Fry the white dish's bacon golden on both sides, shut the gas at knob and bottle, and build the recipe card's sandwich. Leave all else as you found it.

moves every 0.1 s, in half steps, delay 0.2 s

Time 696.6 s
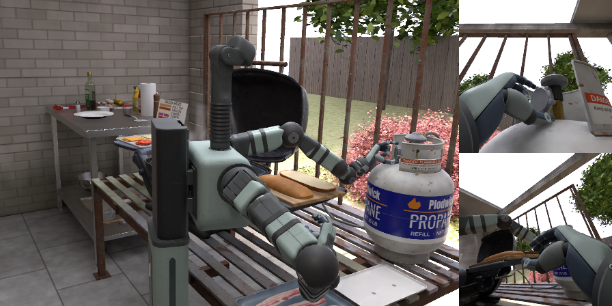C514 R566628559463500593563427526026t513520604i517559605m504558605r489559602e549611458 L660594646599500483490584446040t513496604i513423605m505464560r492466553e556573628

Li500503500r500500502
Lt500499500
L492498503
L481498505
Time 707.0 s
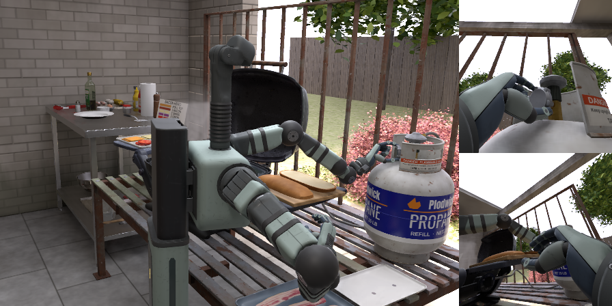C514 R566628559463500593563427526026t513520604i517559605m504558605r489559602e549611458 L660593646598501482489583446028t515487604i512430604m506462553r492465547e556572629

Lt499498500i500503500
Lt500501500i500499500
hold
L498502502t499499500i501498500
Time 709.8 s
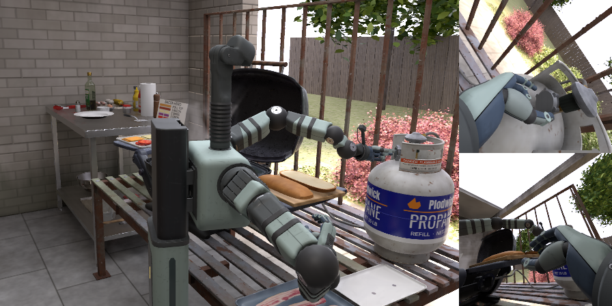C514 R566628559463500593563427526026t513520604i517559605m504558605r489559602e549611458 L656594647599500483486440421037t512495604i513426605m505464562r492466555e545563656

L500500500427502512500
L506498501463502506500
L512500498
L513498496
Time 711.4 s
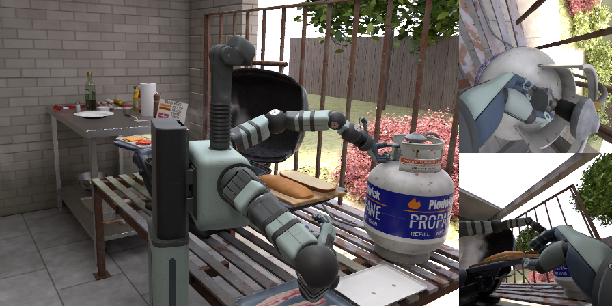C514 R566628559463500593563427526026t513520604i517559605m504558605r489559602e549611458 L660594647598500482491413452037t512495604i513427605m505464562r492466555e545566657

Lt500495500i499504500
Li500504500
L498500502t500501500i500504500
Lt500501500i500504500
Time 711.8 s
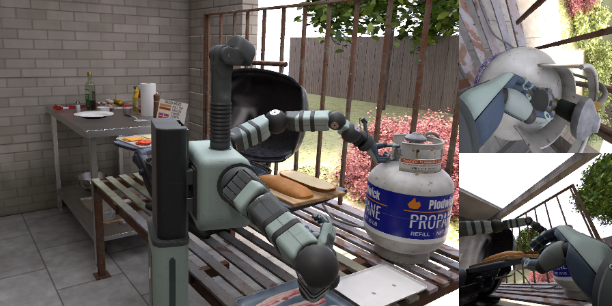C514 R566628559463500593563427526026t513520604i517559605m504558605r489559602e549611458 L660594646598500482491413452034t513494604i512430606m505464562r492466555e546567657

Li500505500
Li500505500
Lt500491500i501507499
Lt502471496i503524494m500500498r500500498
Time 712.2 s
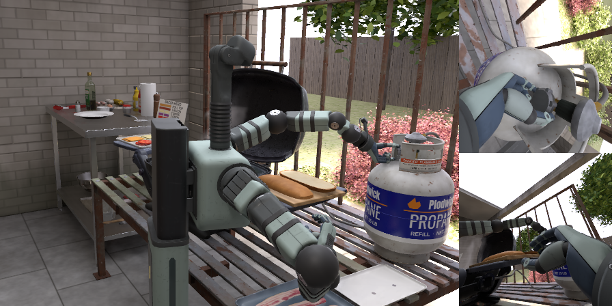C514 R566628559463500593563427526026t513520604i517559605m504558605r489559602e549611458 L660594647598500482491413452035t512496604i512434606m505464562r492466555e546567657

Lt504454487i506539484m500500497
L496498501512498498500t505450482i507543479r500500497
L496498501534498494500t505450481i507545477m500500497
L496498501551500491500i508545477m500500497r500500498
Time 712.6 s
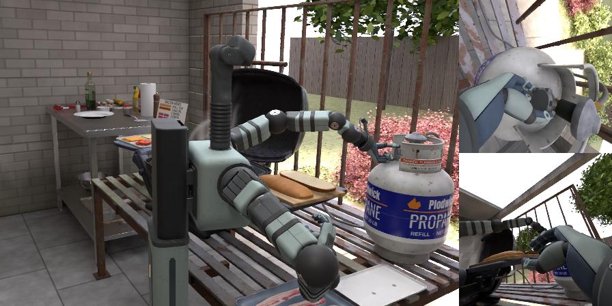C514 R566628559463500593563427526026t513520604i517559605m504558605r489559602e549611458 L660594647598500483491414449031t513493604i512435605m506464559r492466553e546566656

L496498503557500490500t501452481r500500498
L497498507559498490500t496454482m500500497r500500498
L498494511561498488500t489456482r500500498
L498490512551498489500
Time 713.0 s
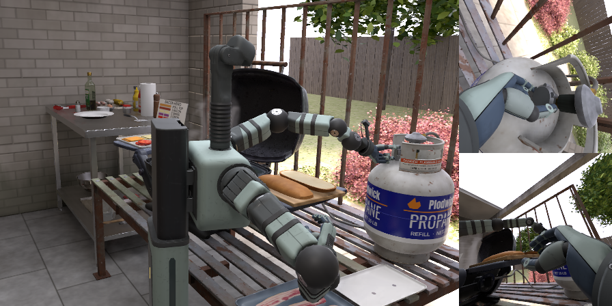C514 R566628558463500593563427526026t513520604i517559605m504558605r489559602e549611458 L660595645598501482486440421026t530487603i511433605m506464556r492466551e547565653

L498486514531498491500t478458483i509546477m500499498r500500498
Lt474455480i509549473r500499498
L496482515511496494500
Li508550473m500499499
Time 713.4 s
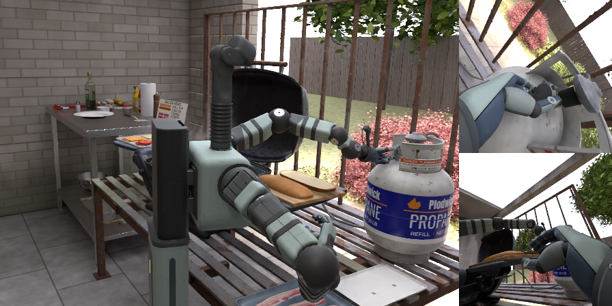C514 R567628558463500593563427526026t513520604i517559605m504558605r489559602e549611458 L660596645598502481484456412023t540484601i511435604m506463554r492466548e547564651

hold
Lt484466490i506532491
Lt498498500i501503500m500501500
Lt500501500i500499500
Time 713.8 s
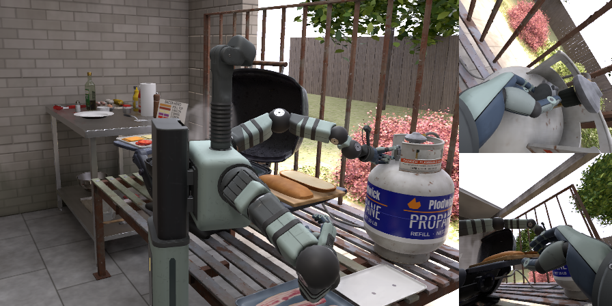C514 R567628558463500593563427526026t513520604i517559605m504558605r489559602e549611458 L660596645598502481484456412023t541484601i511435605m506462553r492465548e547564651

hold
Lt498500501i500498500
Lt498500501
Lt494504501i500493500m500500501r500500501
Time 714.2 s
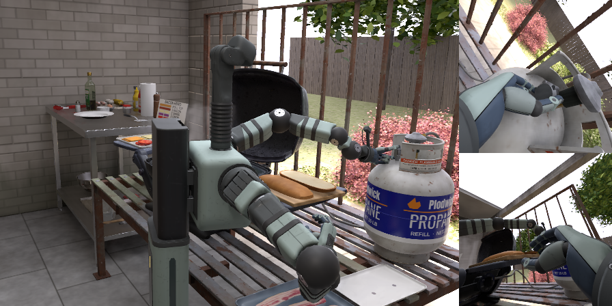C514 R567628558463500593563427526026t513520604i517559605m504558605r489559602e549611458 L660596645598502482484459410025t543486600i511435605m506463553r492465548e547564651

Lt484510503i501488500m500500505r500501504
Lt473514503i501483500r500501505
Lt478510502i502487499m500500505r500501505
Lt484503501i501497500m500500505r500500504
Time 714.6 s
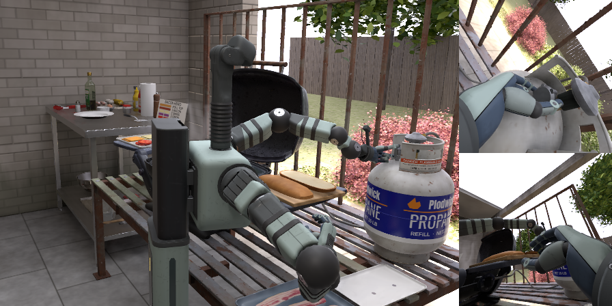C514 R566628559462500593563427526026t513520604i517559605m504558605r489559602e549611458 L660594647599500483485460410038t529495603i512424605m506463557r492466551e547564651

Lt491498500i501504500
Lt495497501i500506501
Lt498498500i500505500
Li500503500m500500501
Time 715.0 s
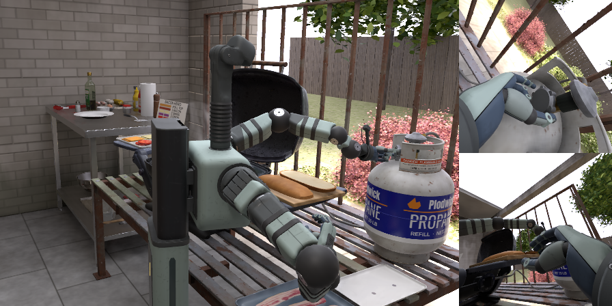C514 R566628559463500593563427526026t513520604i517559605m504558605r489559602e549611458 L660594647599500483484461409042t513498604i513422605m506463561r492466555e547564651

Lt500499500i500502500
hold
hold
L478502500496502501500
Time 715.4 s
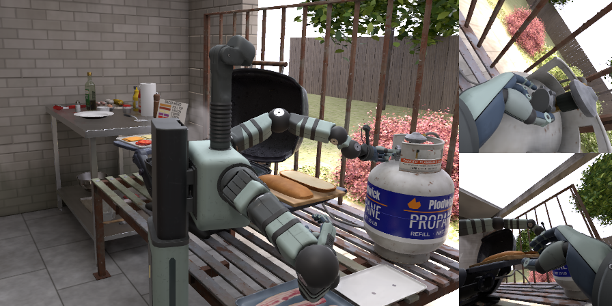C514 R566628559463500593563427526026t513520604i517559605m504558605r489559602e549611458 L660594647599500483484461409039t512496604i513425605m506463562r492466555e547564651

L455506497492502503500
L434500495488504504500
L423492487487508504500
L412482480485512507500
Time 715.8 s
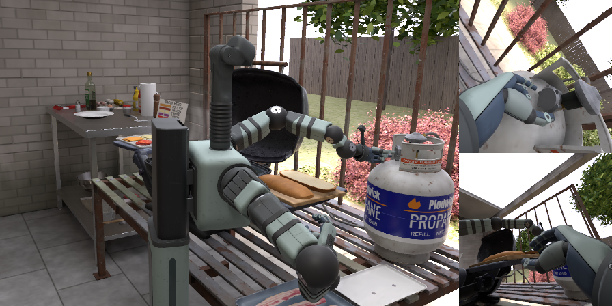C514 R566628559463500593563427526026t513520604i517559605m504558605r489559602e549611458 L650595645598501480483455412039t512496604i513426605m506463562r492466555e543561657

L404474474483516507500
L400470470483516505500
L398470471483516505500
L398470471481516507500
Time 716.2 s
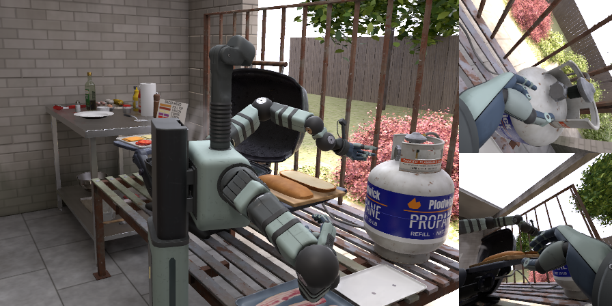C514 R566628559463500593563427526026t513520604i517559605m504558605r489559602e549611458 L629589639595502470476444421039t512496604i513426605m506463562r492466555e529555669

L400470470481518507500
L399470468483518505500
L399470468483516505500
L400470470483516507500
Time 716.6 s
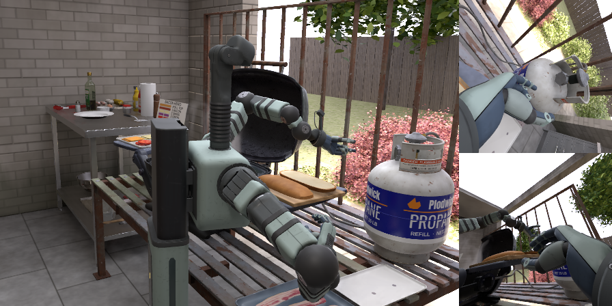C514 R566628559463500593563427526026t513520604i517559605m504558605r489559602e549611458 L607583632591502458470433433039t512496604i513426605m506463562r492466555e514551678

L406472471483516507500
L423478476487512504500
L445484485490508504500
L472490492494506503500
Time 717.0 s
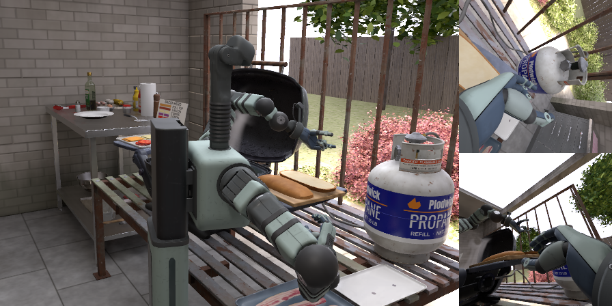C514 R566628559462500593563427526026t513520604i517559605m504558605r489559602e549611458 L590578627586500450467425443039t512496604i513426605m506463562r492466555e499551683

L491496497
hold
hold
hold
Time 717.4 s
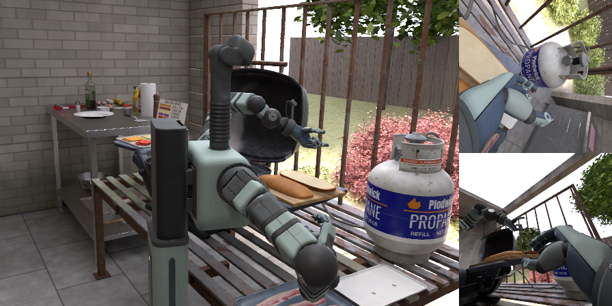C514 R566628559463500593563427526026t513520604i517559605m504558605r489559602e549611458 L587577626585500447466423446039t512496604i513426605m506463562r492466555e496552684

hold
L498498498
hold
hold
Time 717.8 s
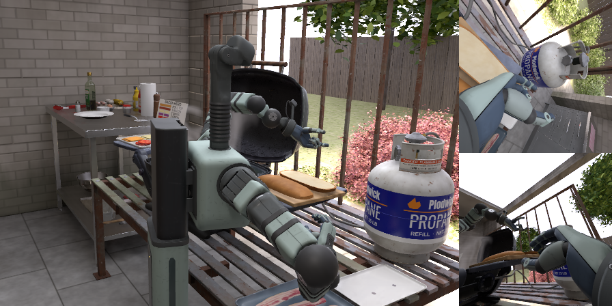C514 R566628559463500593563427526026t513520604i517559605m504558605r489559602e549611458 L586577626585500447466423446039t512496604i513426605m506463562r492466555e496552684

hold
R498496500 L498494500
R498488500e502492502 L498488500e504492501
R498478500e502480502 L498478500e504480501
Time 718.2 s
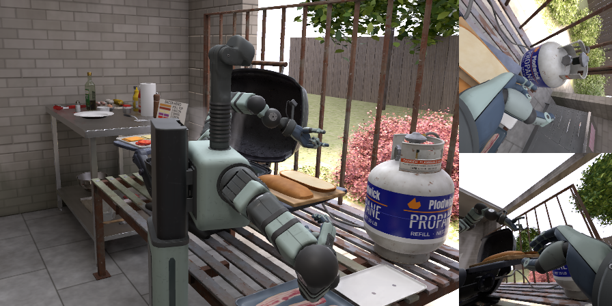C514 R566627559463500593563427526026t513520604i517559605m504558605r489559602e549611458 L587576626585500447466423446039t512496604i513426605m506463562r492466555e496552684

R498468500e502468502 L496466501e502466502
R498458500e500460502 L496456501e502458500
R498448500e500452500 L498448498e500454498
R498446500e500454498 L498448498e500456498
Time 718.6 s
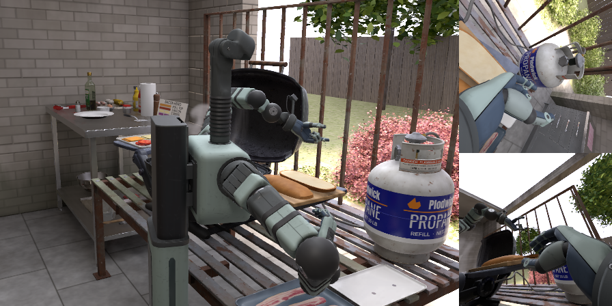C514 R566619559463500593563427526026t513520604i517559605m504558605r489559602e549604458 L586568626585500447466423446039t512496604i513426605m506463562r492466555e496545684

R498452500e500458498 L498452500e500458498
R498458498e500460500 L498456500e500460500
R498460500e500462502 L498462500e502462500
R498460500e500462502 L498460500e502462500
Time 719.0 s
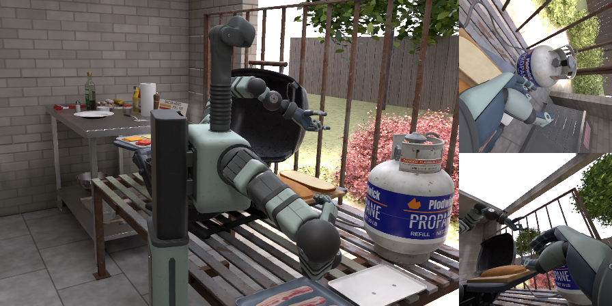C514 R566610559463500593563427526026t513520604i517559605m504558605r489559602e549594458 L587559626585500447466423446039t512496604i513426605m506463562r492466555e496535684

R498462500e502464502 L498462500e502462500
R498462500e502464502 L496462501e502462500
R498460500e500462502 L496460501e502460500
R498454500e500458500 L498454500e502458500
